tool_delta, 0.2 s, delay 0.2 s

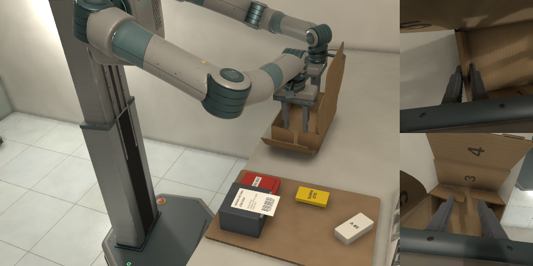R 248 759 1127, 8 99 13, -88 1 48, 51. L 360 789 1336, 0 100 0, -48 0 -88, 15. Base. Camera 843, -6 55 83, 100 10 0

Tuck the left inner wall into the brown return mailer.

R502501510499500500502 L500498496501500500492 B500500500
